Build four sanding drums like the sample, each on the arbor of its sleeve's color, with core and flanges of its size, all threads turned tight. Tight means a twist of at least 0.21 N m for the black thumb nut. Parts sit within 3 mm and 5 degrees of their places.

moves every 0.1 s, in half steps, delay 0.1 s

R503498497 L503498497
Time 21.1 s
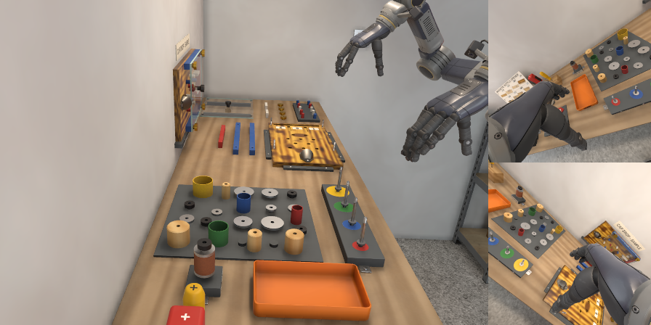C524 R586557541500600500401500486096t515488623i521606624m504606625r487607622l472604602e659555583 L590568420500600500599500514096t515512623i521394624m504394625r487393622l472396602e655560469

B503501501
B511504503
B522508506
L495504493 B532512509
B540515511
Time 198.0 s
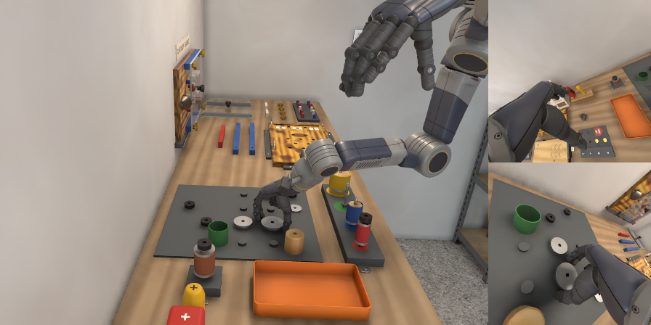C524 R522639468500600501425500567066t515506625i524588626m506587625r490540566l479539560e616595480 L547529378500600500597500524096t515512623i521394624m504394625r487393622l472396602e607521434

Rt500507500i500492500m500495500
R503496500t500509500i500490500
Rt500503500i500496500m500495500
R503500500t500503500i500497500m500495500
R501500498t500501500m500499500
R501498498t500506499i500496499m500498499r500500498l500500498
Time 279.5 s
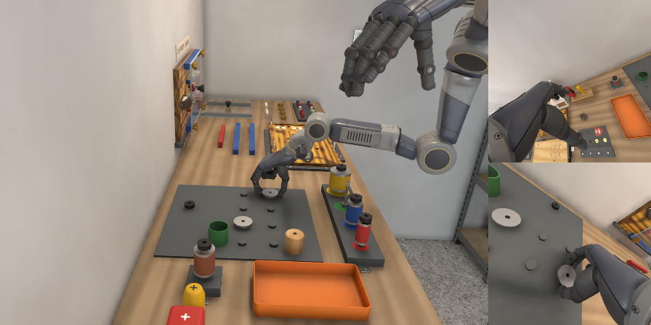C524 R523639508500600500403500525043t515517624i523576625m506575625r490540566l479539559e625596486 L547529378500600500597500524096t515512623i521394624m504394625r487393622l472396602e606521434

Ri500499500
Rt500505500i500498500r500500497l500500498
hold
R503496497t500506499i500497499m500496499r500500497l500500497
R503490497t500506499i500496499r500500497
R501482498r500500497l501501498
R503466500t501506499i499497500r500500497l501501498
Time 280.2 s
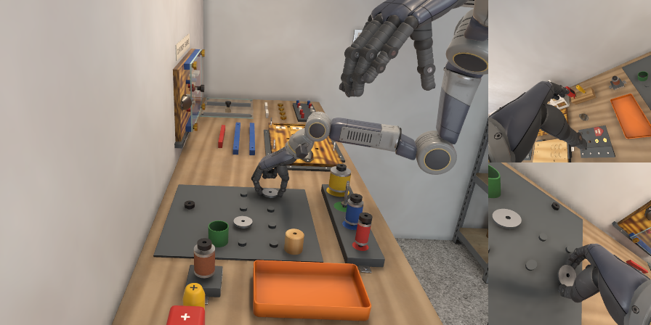C524 R523638507500600500403500525040t515519624i524574625m506574625r490540562l479539556e625596486 L547529378500600500597500524096t515512623i521394624m504394625r487393622l472396602e606521434

R504448498500502500500r500501498l500501498
R509426495500510500500
R520412491500522500500
R542418483500530500500r500501499l500500499
R564436475500532500500
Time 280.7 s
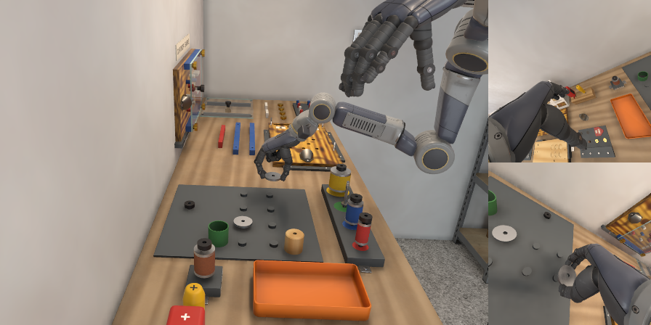C524 R525623507500600500406500533040t516519624i523574625m506574625r490541559l478541554e624595487 L547529378500600500597500524096t515512623i521394624m504394625r487393622l472396602e606521434

R579462466501534498500
R589484464500536497500
R593496462498534499500
R593500462500534500500
R593502462501534498500e577486470
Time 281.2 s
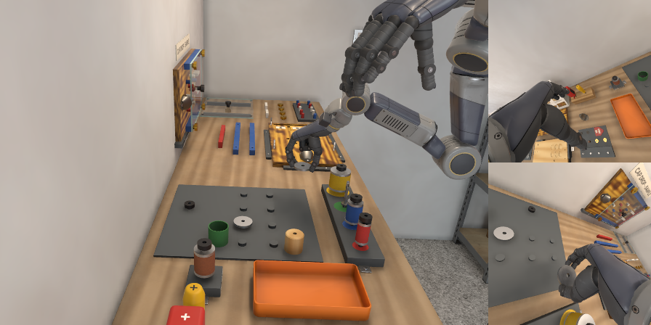C524 R546613499500600500421500561040t516519624i523574625m506574625r490541559l478541553e638596480 L547528378500600500597500524096t515512623i521394624m504394625r487393622l472396602e606521434

R593502462501534498500e572482471
R583502465498532499500
R571502470498526499500
R552500478501518498500
R534500487501512498500
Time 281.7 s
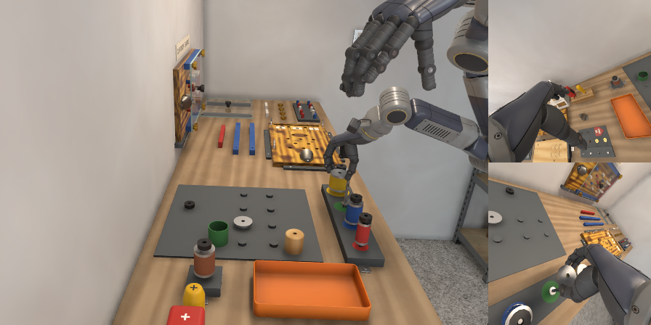C524 R568613490500600500442500582040t516519624i523574625m506574625r490541559l478541553e657591473 L548528378500600500597500524096t515512623i521394624m504394625r487393622l472396602e606521434

R518500494
R507500498
hold
R501500498t499506500
hold
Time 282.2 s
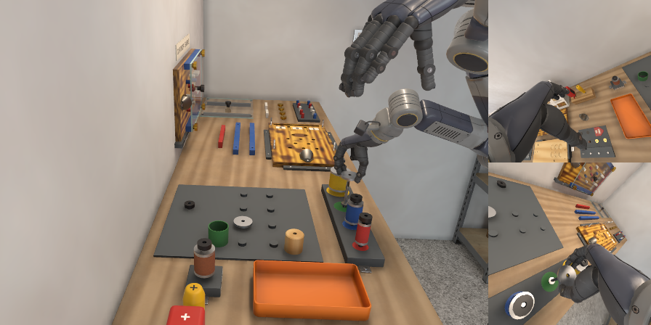C524 R573613488500600500447500585040t516519624i523574625m506574625r490541559l478541553e661590473 L547529378500600500597500524096t515512623i521394624m504394625r487393622l472396602e606521434

hold
R503500500
R503502500
hold
hold
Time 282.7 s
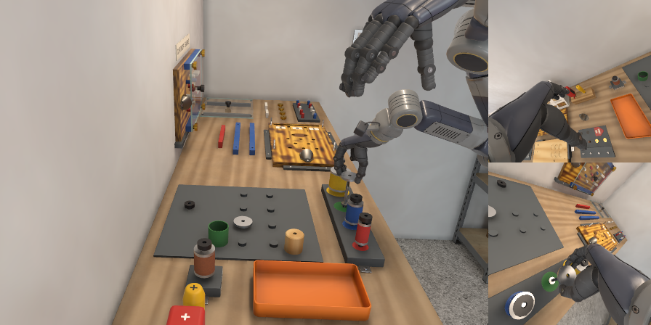C524 R573614488500600500447500585040t515519625i523574625m506574625r490541559l478541553e661590473 L547529378500600500597500524096t515512623i521394624m504394625r487393622l472396602e606521434

hold
R501504498
R498510499
R500514500
R501512498
R503512497
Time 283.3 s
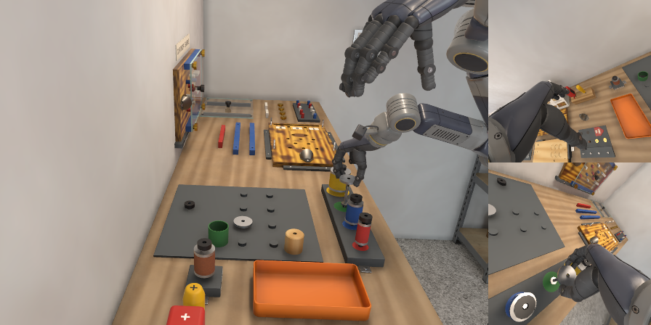C524 R572616488500600500447500585040t515519625i523574625m506574625r490541559l478541553e661590473 L547529378500600500597500524096t515512623i521394624m504394625r487393622l472396602e606521434

R503516500
R503530500t501507499i500497500
R503542500
R503550500
R501550498
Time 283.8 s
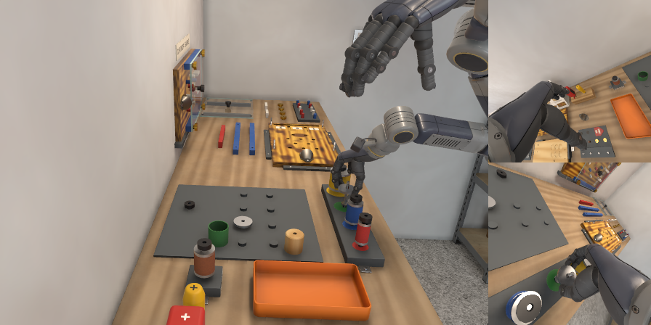C524 R572625488500600500447500585040t515519625i524574625m506574625r490541559l478541553e664588472 L547529378500600500597500524096t515512623i521394624m504394625r487393622l472396602e606521434

R503540500
R503526500
R501514498
R501506498
hold
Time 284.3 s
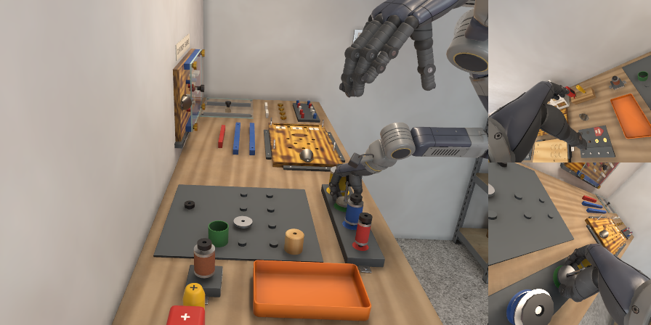C524 R572633488500600500447500585040t515519625i524574626m506574625r490541559l478541553e666587471 L547529378500600500597500524096t515512623i521394624m504394625r487393622l472396602e606521434

hold
hold
Rt500503500i500498500m500498500
Rt500499500i500499500m500499500
R503496500t500498500i500502500m500501500
R503492500t500497500i500503500m500503500
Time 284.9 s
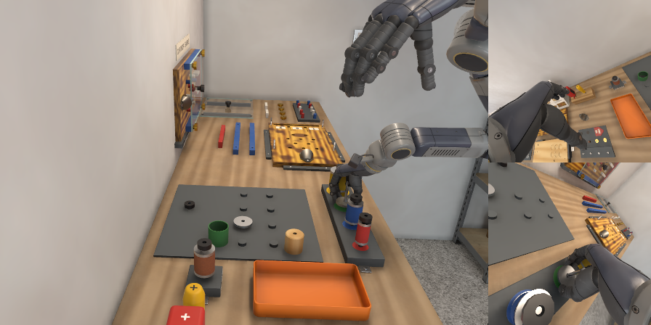C524 R572633488500600500447500585041t515518625i524574626m506574625r490541559l478541553e666587471 L547529378500600500597500524096t515512623i521394624m504394625r487393622l472396602e606521434

R503470500t500497500i500505500m500504500
R501444498t500493500i500508500m500508500r500500502l500500502
R498418496500494500500r500499504l500500503
R492408488500484500500r500499504l500500503
R469432462500474500500r500499505
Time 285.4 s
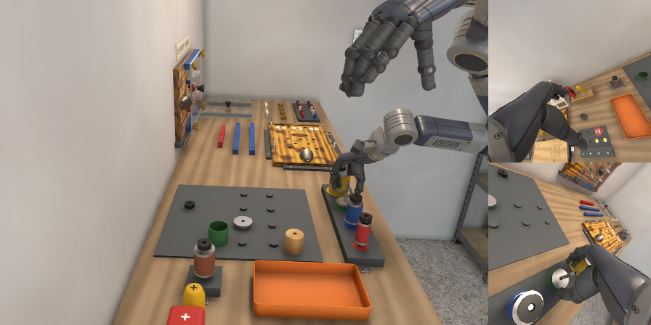C524 R572622487500600500445500584056t515511625i524582626m506582625r490541561l478540555e664589472 L547529378500600500597500524096t515512623i521394624m504394625r487393622l472396602e606521434

R445464434500466500500r500500502l500500502
R431486423500462500500r500500502
R429498419498462499500r500500501l501499503
R431508420498462499500
R432514421499462502500r500500501l500499501
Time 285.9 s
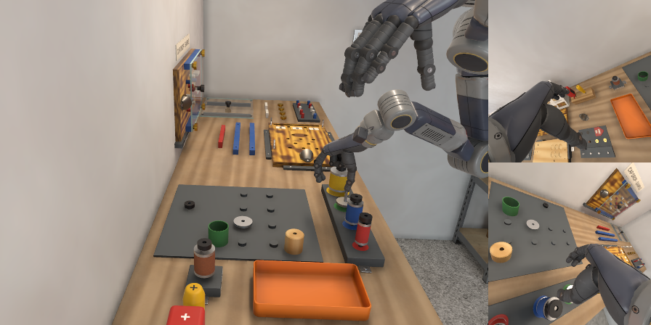C524 R557612471501600500422500563059t515510625i524584626m506583625r490540565l478540558e644595481 L547529378500600500597500524096t515512623i521394624m504394625r487393622l472396602e606521434

R432524421499460502500l500499500 L506498499
R436532424499462502500
R442532432499466502500
R450530441499470502500
R465522458499478502500
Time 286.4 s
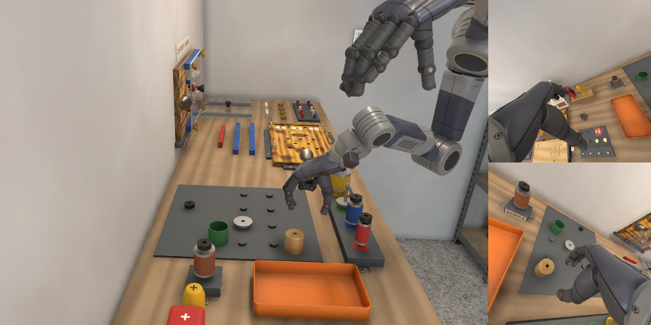C524 R539619451501600501405500532059t515510625i524584626m506583625r490540566l479539559e624596485 L547528378500600500597500524096t515512623i521394624m504394625r487393622l472396602e607521434

R480512474499486502500
R493506486
hold
hold
hold
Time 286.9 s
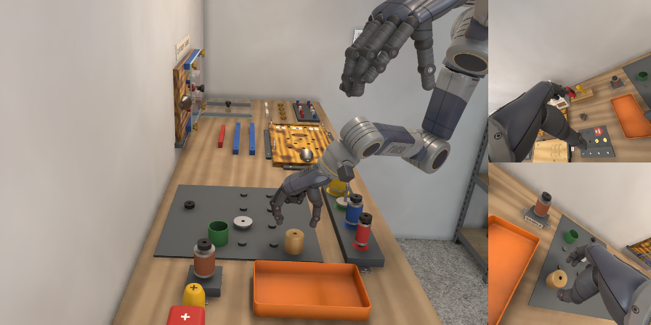C524 R533623444500600501402500521059t515510625i524584626m506583625r490540566l479539559e618595486 L548528378500600500597500524096t515512623i521394624m504394625r487393622l472396602e607521434

hold
hold
R502514501m500499500
R502530501t500505500i500497500m500497500r500500499l500501499
R503542500t500502500r499500500l501500500
R503546500t500502500i500499500
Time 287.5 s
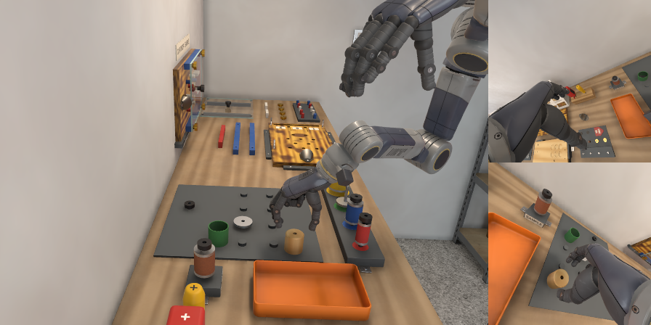C524 R533626444500600501402500521057t515510625i524583626m506582625r490540566l479539559e620595486 L547528378500600500597500524096t515512623i521394624m504394625r487393622l472396602e607521434

R503536500t500506499i499497499m500496499r500500498l500500499
R502520501t500501500i500499500m500499500r501500500l500500501
R503508500t500505500i500496500m500497500r500500499l500500499
Rt500498500i500501500m500502500r500500501l500500501
Ri500501500
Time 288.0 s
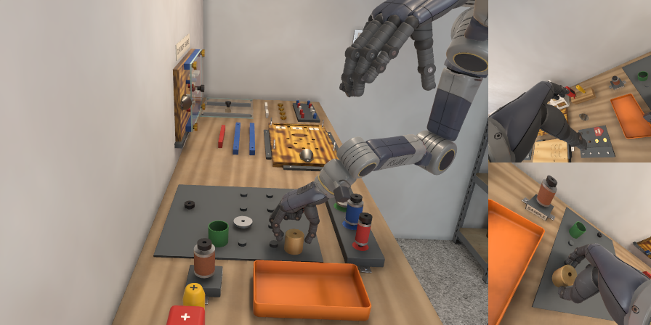C524 R533634445500600500402500521049t515515625i524579625m506579625r490540565l479539559e622595485 L547528378500600500597500524096t515512623i521394624m504394625r487393622l472396602e607521434

Rm500502500r500500501
hold
hold
R502498501
hold
hold
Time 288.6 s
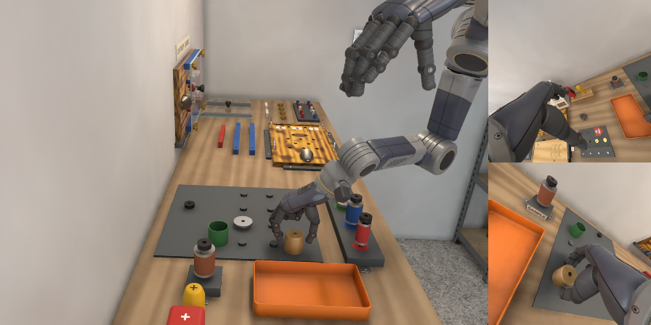C524 R533634445500600501402500521051t515514624i524580625m506580625r490540566l478539560e622595485 L547528378500600500597500524096t515512623i521394624m504394625r487393622l472396602e607521434

hold
R501496498t500509500i500492500m500492500
Rt500503500i500499500m500499500
R503496500t500507499i500497499m500497499r500500499l501500499
R503496500t500504500i500495500m500495500r500500501l501500500
Ri500495500m500496500
Rt500498500i500496500m500496500r500500501
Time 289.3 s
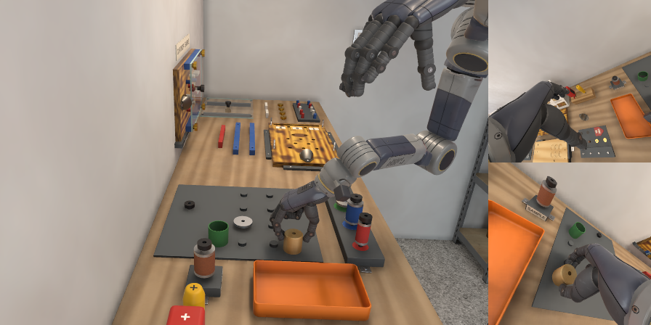C524 R533634445500600500402500521040t515520624i524575625m506575625r490540566l479539559e622595485 L547528378500600500597500524096t515512623i521394624m504394625r487393622l472396602e607521434

Rt500504500i499500500m500500499r500500499
Rt501510498i499498499m500498499r500500497l500500498
R503496500t501516497i499496499m500496499l500500497
R503480500i500494499m500494499r500500497
R503458500i500492499m500493499r500500497l501500497e481496508
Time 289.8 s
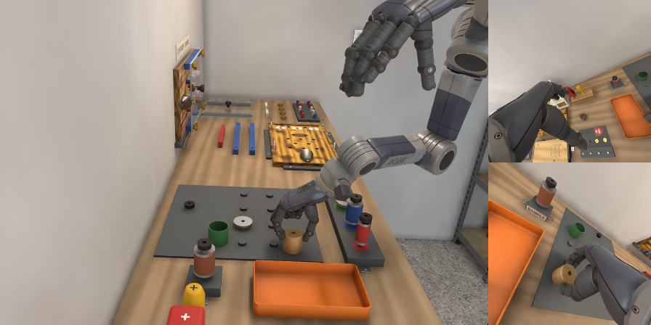C524 R533633445500600501402500521037t515522624i523574625m506574625r490540564l479539557e622595485 L547528378500600500597500524096t515512623i521394624m504394625r487393622l472396602e607521434

R504424501500508500500m500492498r500500497
R509400508500518500500r500500497l501501498
R527402524500522500500r500500497l500500498
R546416545500526500500
R563446565500528500500t501513497r500501497l500500498
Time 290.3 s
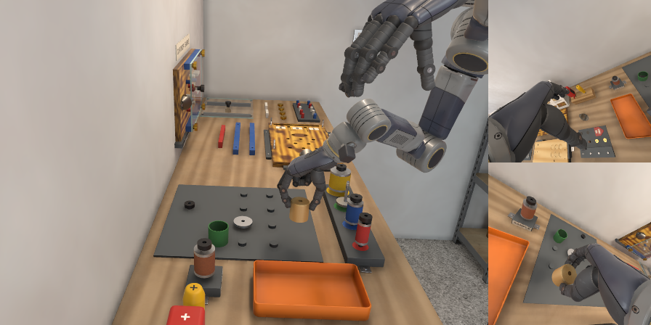C524 R537611449500600500406499534036t515522624i524574625m506573625r491540559l479540554e616594486 L547529378500600500597500524096t515512623i521394624m504394625r487393622l472396602e607521434

R575474579500530500500
R579492583501530498500
R579498583501528498500r499501499l500501499
R579502583501528498500
R578502582501528498500
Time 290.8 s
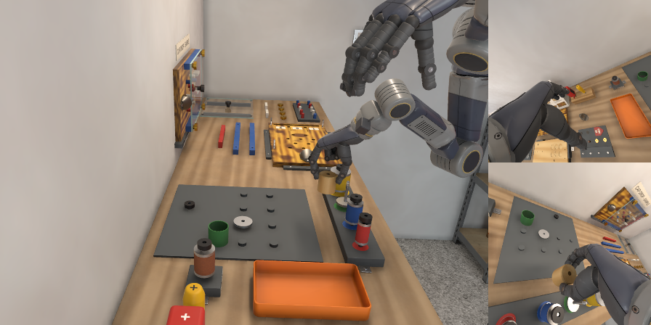C524 R556606470500600500418500557036t515522624i524573625m506573625r490541557l479540552e637596483 L548528378500600500597500524096t515512623i521394624m504394625r487393622l472396602e607521434

R571502574501526498500r500502499l500501499
R562500563501522498500
R544500547502516501500
R528500528502510501500e532486477
R514500514501506498500e511494486
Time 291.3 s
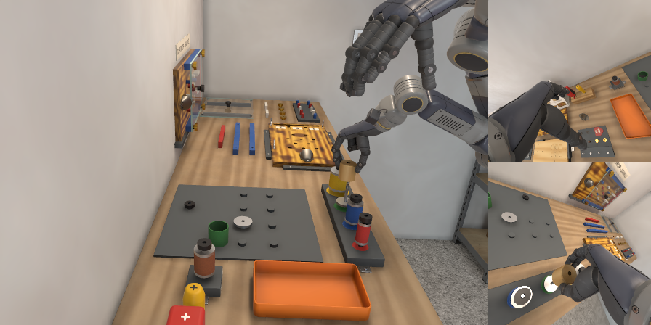C524 R572606487500600500431500573036t515522624i524573625m506573625r490543556l478541551e660590474 L548528378500600500597500524096t515512623i521394624m504394625r487393622l472396602e606521434

Re500500497
hold
hold
R504504498
R505512497
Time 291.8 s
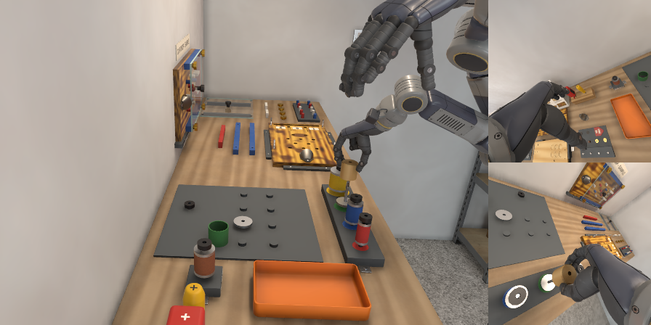C524 R573607488500600500432500574036t515522624i524573625m506573625r490543556l478541551e662589472 L547529378500600500597500524096t515512623i521394624m504394625r487393622l472396602e606521434

R505514497
R504514498
R503514500
R503516500
R503528500
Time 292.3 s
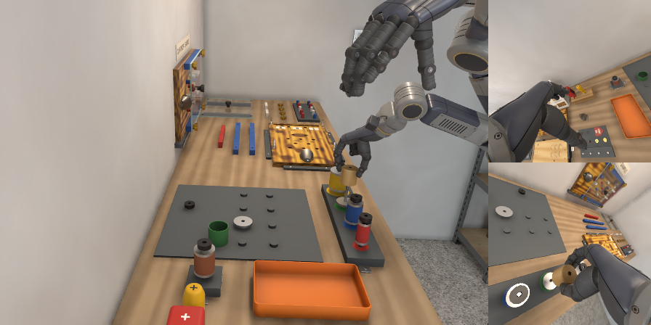C524 R573611488501600500432500574036t515522624i524573625m506573625r490543556l478541551e664588471 L547528378500600500597500524096t515512623i521394624m504394625r487393622l472396602e606521434

R501542498
R503548497
R503548500
R503536500
R503522500
